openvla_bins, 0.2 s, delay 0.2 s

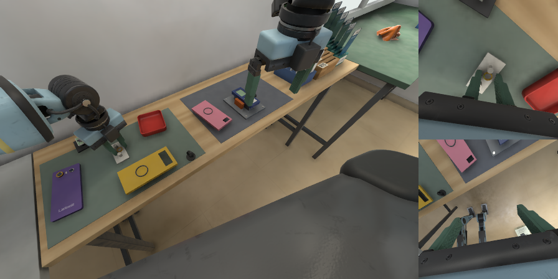R 142 -104 355, 0 59 80, 93 -29 21, 110. L -295 27 517, 0 60 80, 53 -68 51, 26. Base. Camera 451, 0 -59 -80

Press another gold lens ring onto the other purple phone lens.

128 128 128 128 128 128 255 128 128 128 128 128 128 0 128 128 128
